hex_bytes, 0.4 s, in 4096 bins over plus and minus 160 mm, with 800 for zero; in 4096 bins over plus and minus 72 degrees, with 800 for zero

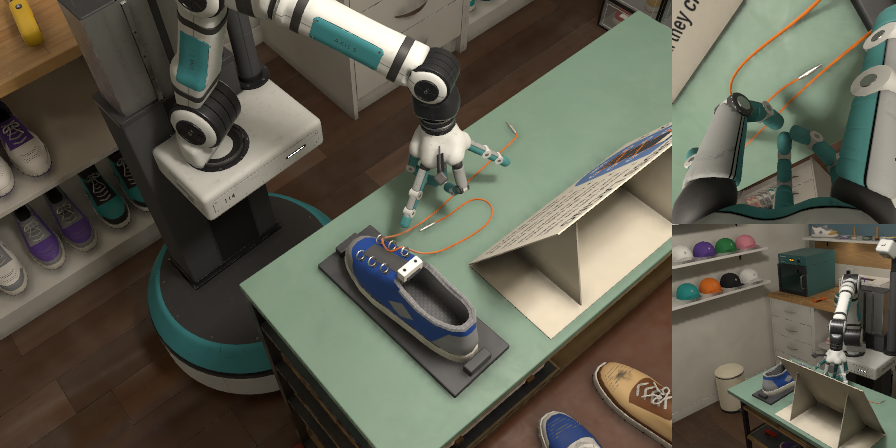R 110 1060 829, 9 99 -11, -54 14 83, 13, tips 0 -14 133, 112 -37 129, 9 12 133, -8 12 133, -113 -37 129. Base. Camera 1114, -7 81 58, 100 8 0

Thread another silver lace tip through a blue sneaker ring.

7FD7DD8377EB8037F0EB2800800800800800800800800800800800800800800800800800800
